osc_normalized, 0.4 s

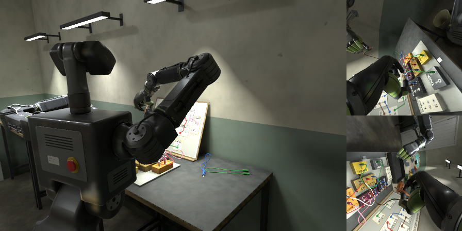R 483 77 346, 59 11 -80, -18 98 0, 1, tips 18 34 106, 19 55 108, 7 45 63, -10 43 56, -22 41 51. L 433 309 231, 49 -9 -87, 17 98 -1, 12, tips 18 -28 107, 17 -66 107, 6 -43 74, -10 -40 66, -22 -39 59. Base. Camera -472 -582 564, 86 46 -21, 46 -89 -4

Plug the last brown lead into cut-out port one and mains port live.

[-0.040, 0.056, 0.062, 0.009, -0.015, 0.000, 1.00, 0.000, 0.000, 0.000, 0.000, 0.000, 0.000, 0.000, 0.000, 0.000, 0.000, 0.000, 0.000, 0.000, 0.000, 0.000, -0.002, -0.006, -0.002, 0.000, 0.000, 0.000, 0.75, 0.000, 0.000, 0.000, 0.000, 0.000, 0.000, 0.000, 0.000, 0.000, 0.000, 0.000, 0.000, 0.000, 0.000, 0.000, 0.000, 0.000, 0.000]
